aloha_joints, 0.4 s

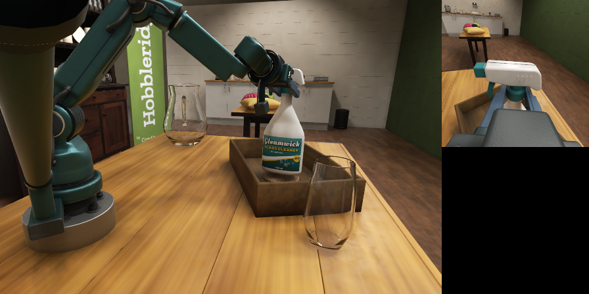R joints 19 31 96 -79 -42 56, 505 -18 236, 84 41 -35, 44 -90 0, 32. Camera 9 -514 282, 50 82 -27, 86 -51 1
[0.326, 0.546, 1.684, -1.375, -0.734, 0.981, 0.40]

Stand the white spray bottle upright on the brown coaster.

[0.325, 0.540, 1.725, -1.325, -0.749, 0.923, 0.01]
